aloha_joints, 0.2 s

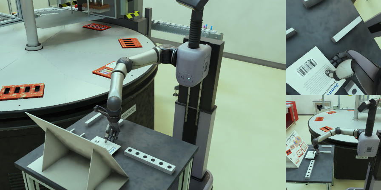R joints 88 31 73 62 95 71 31, 621 -174 906, 64 0 -77, -77 -1 -64, 19, tips 12 23 104, 20 55 106, 5 55 105, -8 34 55. Torso joints 827. Base. Camera 1545 567 1791, -76 -45 -47, -52 85 3
[1.537, 0.537, 1.279, 1.084, 1.657, 1.242, 0.543, 0.24, 0.012, 0.023, 0.104, 0.020, 0.055, 0.106, 0.005, 0.055, 0.105, -0.008, 0.034, 0.055, 0.827, 0.000, 0.000, 0.000]

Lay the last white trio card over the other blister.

[1.535, 0.529, 1.280, 1.069, 1.658, 1.242, 0.537, 0.24, 0.013, 0.023, 0.104, 0.020, 0.055, 0.106, 0.005, 0.055, 0.105, -0.008, 0.034, 0.056, 0.827, 0.000, 0.000, 0.000]
